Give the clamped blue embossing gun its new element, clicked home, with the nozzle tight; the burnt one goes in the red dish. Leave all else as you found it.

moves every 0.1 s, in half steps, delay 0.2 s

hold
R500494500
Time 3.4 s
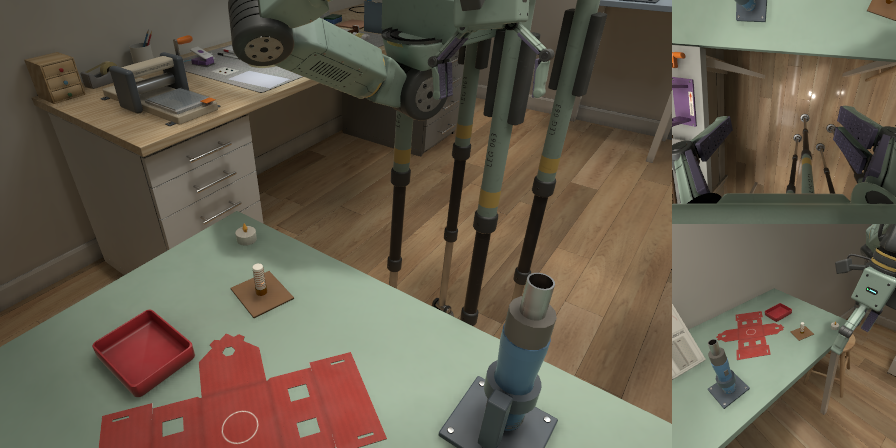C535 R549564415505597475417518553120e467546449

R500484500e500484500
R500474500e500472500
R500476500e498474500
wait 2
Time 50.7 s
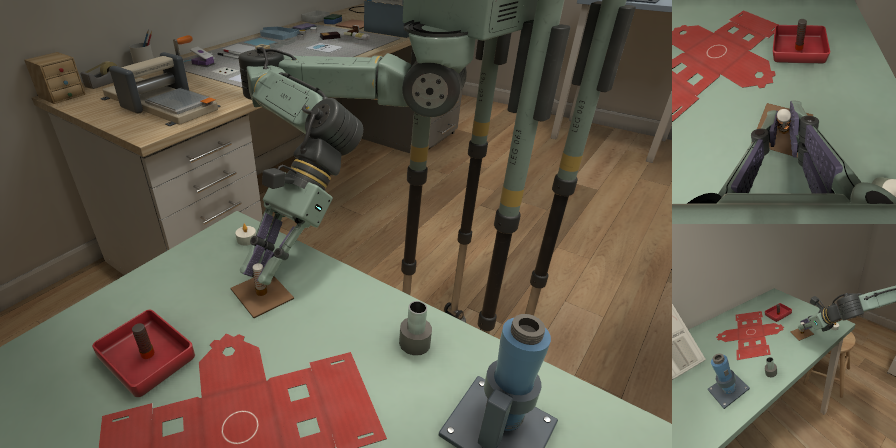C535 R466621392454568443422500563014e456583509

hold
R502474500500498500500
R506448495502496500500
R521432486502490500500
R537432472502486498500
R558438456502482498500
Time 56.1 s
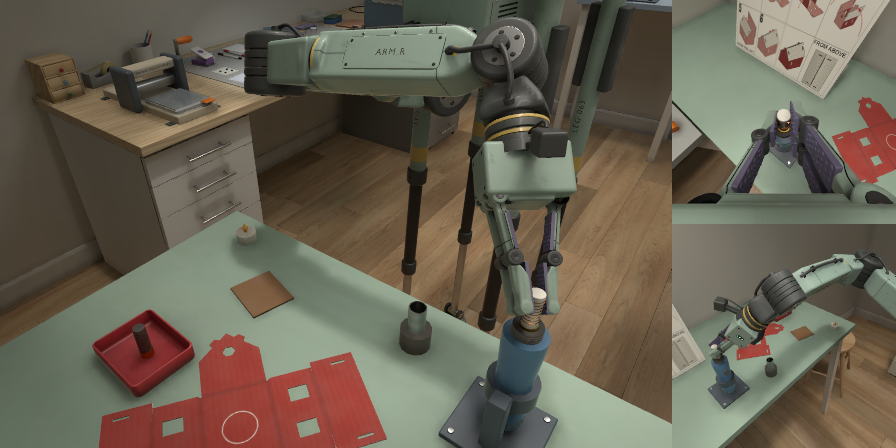C535 R543583336500568426400500501016e473557437

hold
R500502500
hold
hold
hold
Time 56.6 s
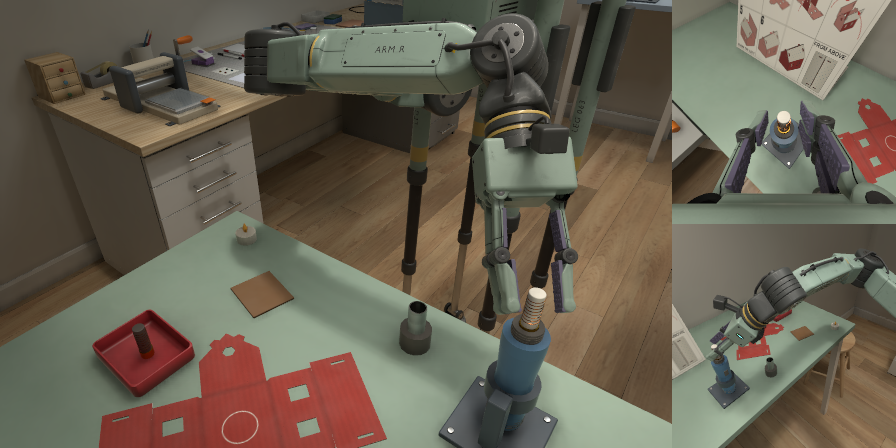C535 R543583336500568426400500501040e473557437

R498466516506500499522
R494436535512502499500
R479450551522504498500
R466494554532506497500
R455524551538506494500e490494519
R457536549538506496500
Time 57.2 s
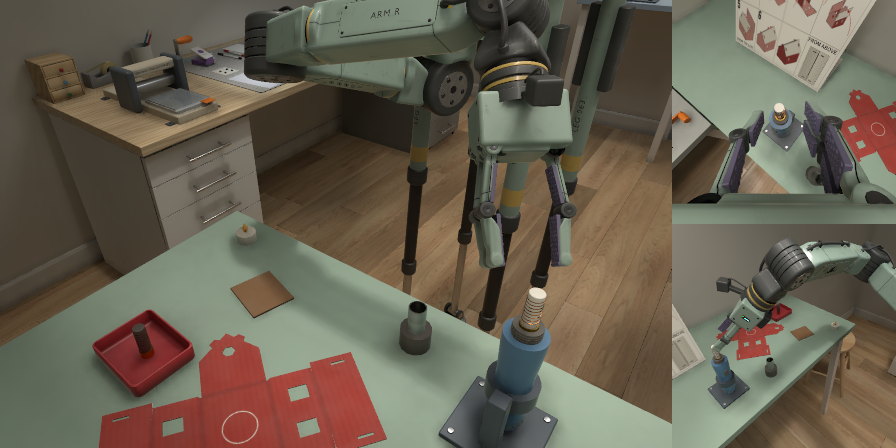C535 R539575345499578437400502503060e473552440

R455542551540506496500
R457544549540506496500
R457550547540508498500
R463554544538508498500e496508500
R468562538538508498500e499510494
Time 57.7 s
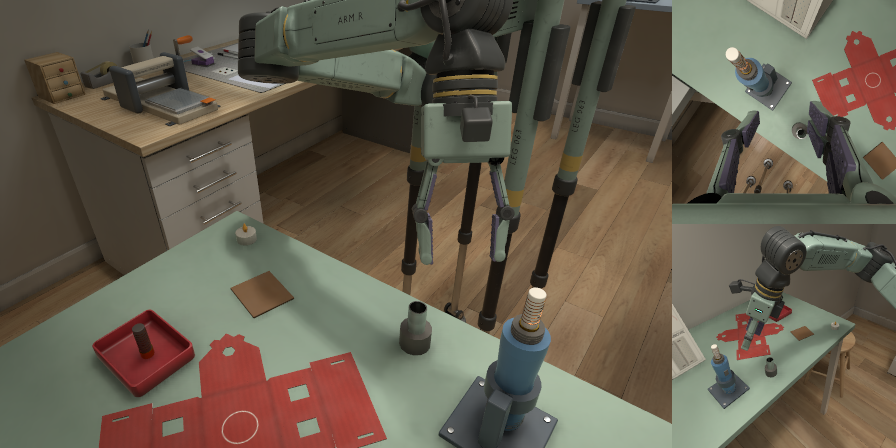C535 R526587359500595469401504511062e470554443

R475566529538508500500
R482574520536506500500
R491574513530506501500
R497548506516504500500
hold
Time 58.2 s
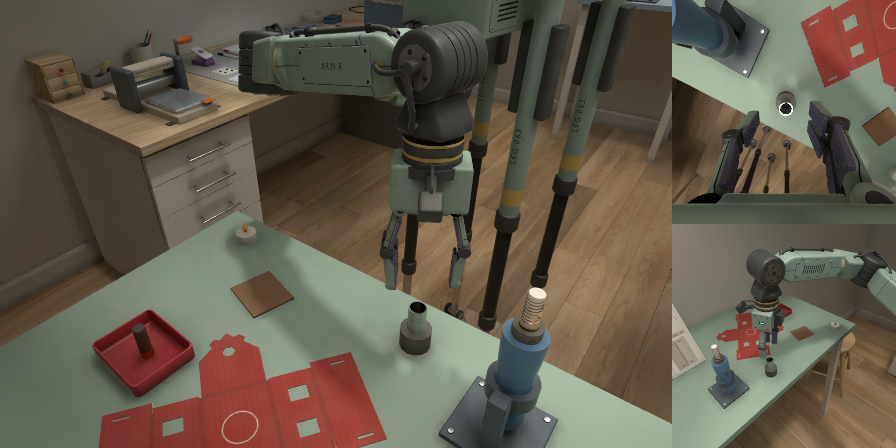C535 R522603365500600497402501517062e471560439

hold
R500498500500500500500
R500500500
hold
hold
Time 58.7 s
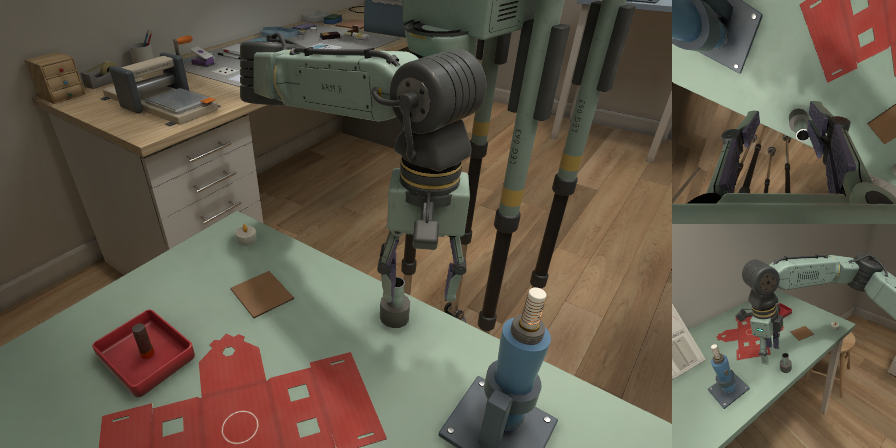C535 R521605365500600500402500518062e471561438

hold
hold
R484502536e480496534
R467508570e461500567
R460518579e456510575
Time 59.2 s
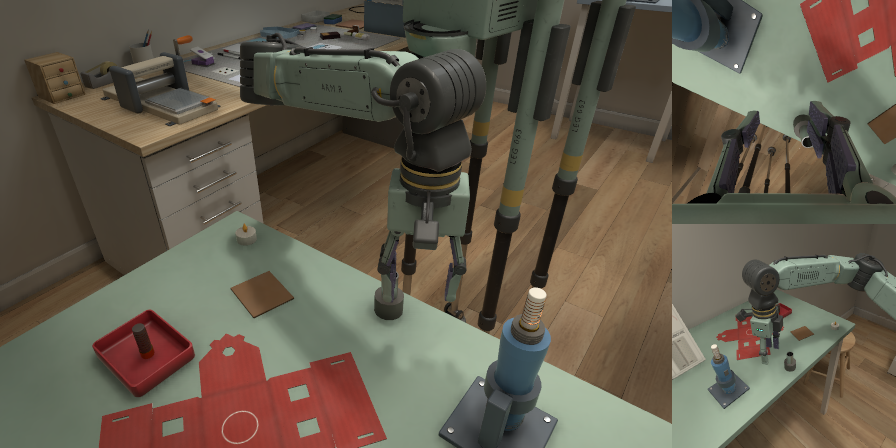C535 R521606367500600500402500518062e470561440

R467530566e465516564
R480548540
R494560515
R500560502
R500554500
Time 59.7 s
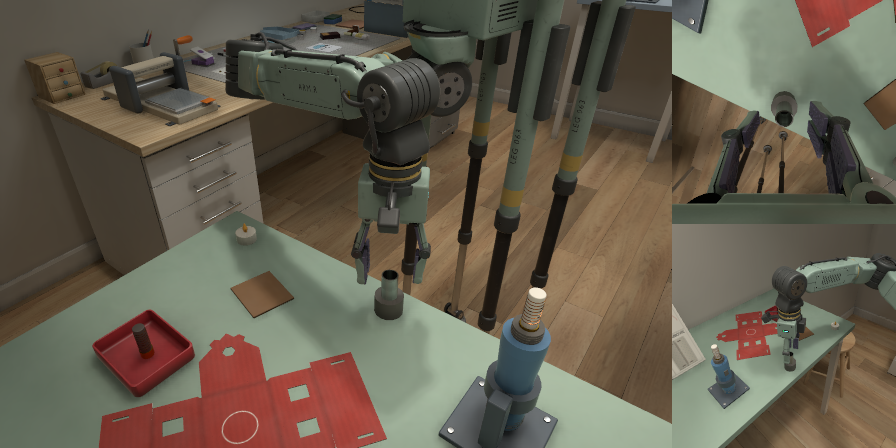C535 R514615381500600499402500518062e461566454

R500544500e498520498
R500538500e498514500
R500522500
hold
hold
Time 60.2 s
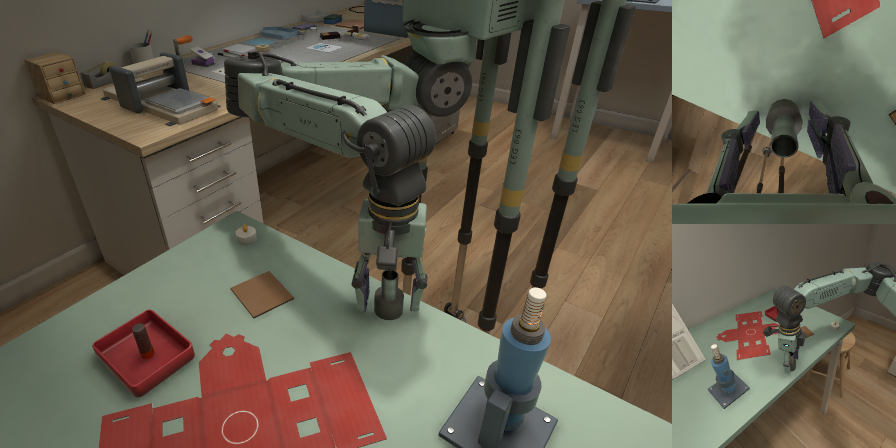C535 R514626381500600500402500518062e460572454

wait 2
R500500500500500500460
R500500500500500500460
R500500500500500500460
R500500500500500500460
R500500500500500500460
R500500500500500500460
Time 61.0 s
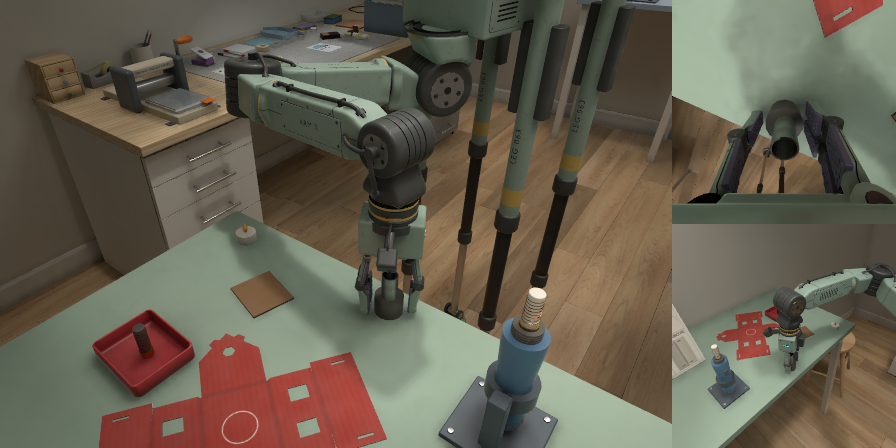C535 R514626381500600500402500518041e460571454

R500500500500500500490
R500500500500500500490
R500500500500500500490
hold
hold
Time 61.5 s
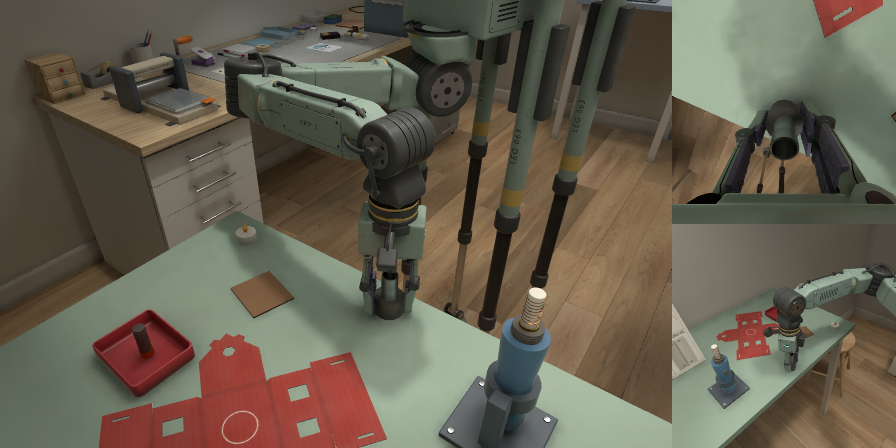C535 R514626381500600500402500518041e460571454

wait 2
R500476500500498500500
R500448500
R500424500500496500500e508464497
R500414500502492500500e510456497
R500402500500490500500e512450499
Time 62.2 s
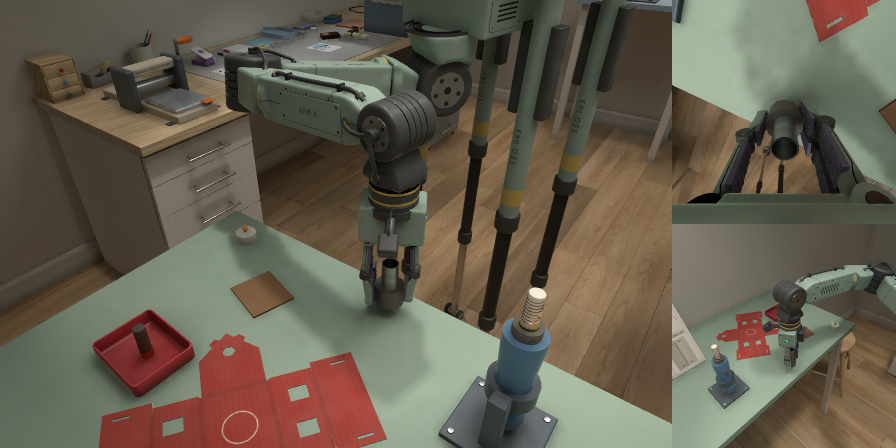C535 R514617381500600500401500516041e461567454

R500394500500490500500e516446496
R502392498500490500500e519448492
R503392494502490500500e524450483
R512396479502490500500e533450470
R524404461500490500500e543450455
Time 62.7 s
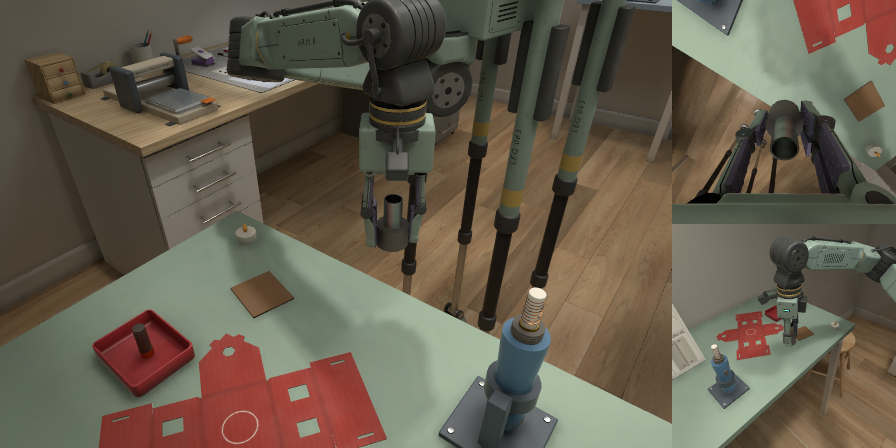C535 R514586380501600500400501506041e465554453

R538420442500488502500e555456436
R548442424500490502500e564466427
R553468412500490500500e572478420
R556482405498490500500e576490419
R558492407496490500500e578496423
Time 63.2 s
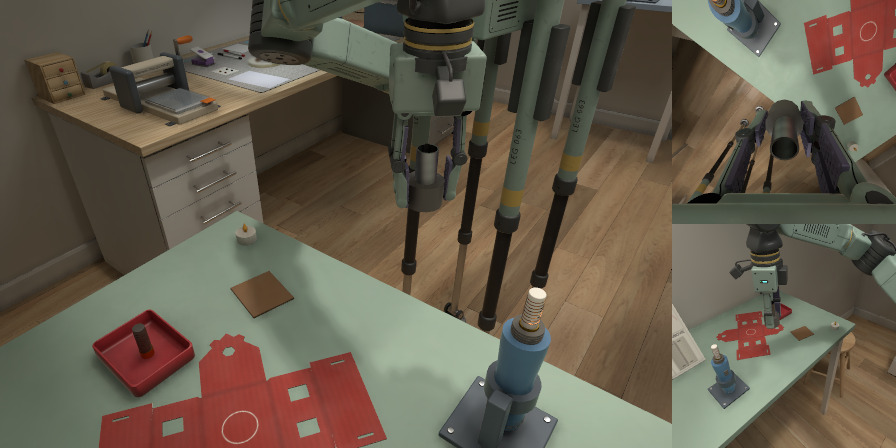C535 R524570365501600501400501498041e481544435

R558496409496490500500e583498427
R553498414498490502500e587500434
R546500423498492502500e584500445
R537508436496494500500e568504458
R531518448496494500500
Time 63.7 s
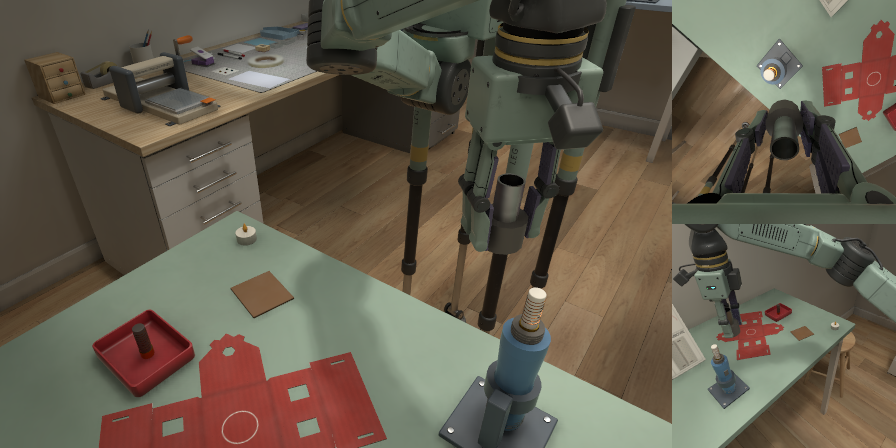C535 R538568342500600501401500488041e504543417

R517532468
R506538483
R499526494
R500510500
hold
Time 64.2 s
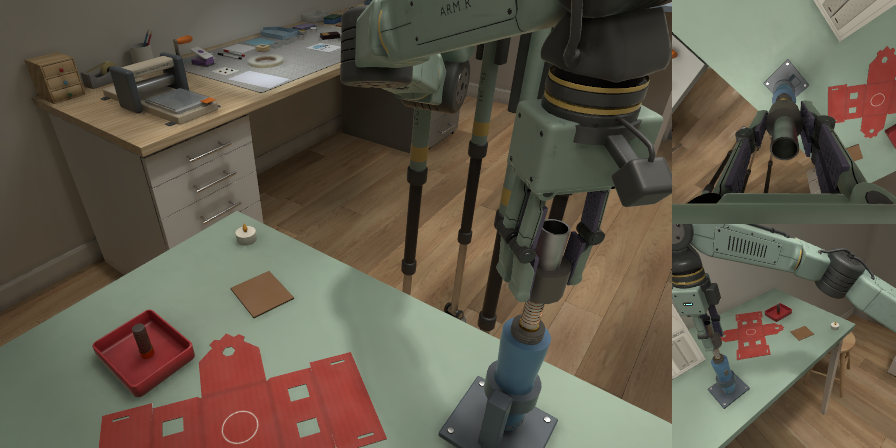C535 R543575334500600500401500486041e509547412

hold
R500520500
R500538500
R500546500
R500540500e484514502
